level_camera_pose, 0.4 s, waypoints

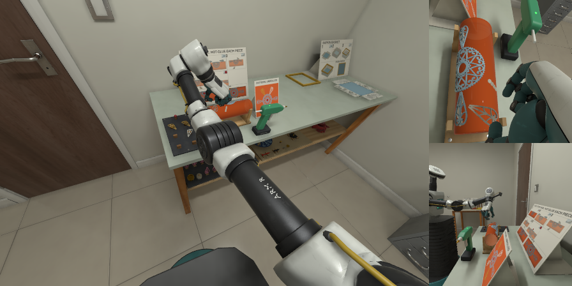R 31 354 570, -11 97 20, 99 12 -6, 23, tips 17 21 107, 17 73 108, 6 43 74, -10 40 66, -21 39 60. Base. Camera 506, 5 74 68, 100 -6 0
R508589392489597520599512494023t500500500i500500500m500500500r500500500l500500500 B500500500

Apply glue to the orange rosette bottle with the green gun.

R508588392489597520599512494029t500495508i499508510m500501511r500499505l500499501
